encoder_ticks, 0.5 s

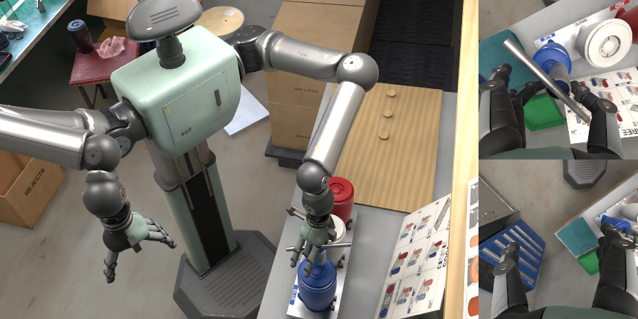R joints -2 135 23 124 -74 46 51, 384 -351 1367, -1 0 -100, 0 100 0, 126, tips 0 -75 145, 23 74 147, 0 74 147, -23 74 147. L joints 103 16 -113 94 -69 11 86, 528 58 1101, 0 0 -100, -14 99 0, 34, tips 0 27 145, 23 -79 145, 0 -25 146, -23 -78 145. Torso joints 922. Base. Camera 1007 -408 2300, -56 32 -76, 61 78 -12
2025,3581,2305,3461,1203,2570,2626,126,0,-75,145,23,74,147,0,74,147,-23,74,147,3222,2227,759,3123,1257,2173,3031,34,0,27,145,23,-79,145,0,-25,146,-23,-78,145,922,0,0,2048

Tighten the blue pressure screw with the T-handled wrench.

2026,3580,2305,3462,1202,2571,2628,126,0,-75,145,23,74,147,0,74,147,-23,74,147,3189,2193,772,3064,1248,2162,3156,19,0,-2,133,23,-79,145,0,17,124,-23,-78,145,922,0,0,2048
